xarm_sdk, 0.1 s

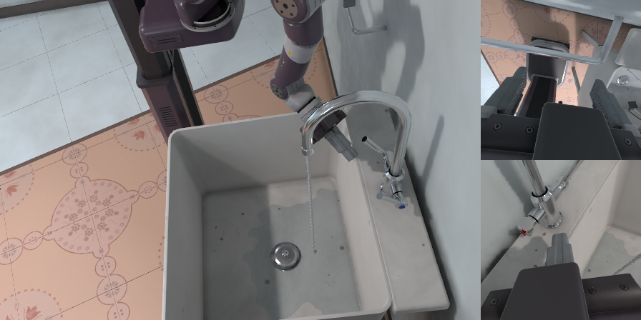R 347 -482 932, 55 -67 -50, -78 -62 -4, 0. L 406 -74 1080, 0 0 -100, 0 -100 0, 94. Camera 190 -1121 1871, -9 58 -81, 99 -6 -15
right.set_servo_cartesian([347.2, -481.6, 932.3, -175.0, -60.0, -56.1])
right.set_gripper_position(0)
left.set_servo_cartesian([406.2, -74.0, 1079.9, -179.9, 0.1, 0.0])
left.set_gripper_position(850)

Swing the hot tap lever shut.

right.set_servo_cartesian([350.8, -481.3, 935.2, -174.8, -60.5, -56.2])
left.set_servo_cartesian([406.3, -74.3, 1079.9, -179.9, 0.1, 0.0])
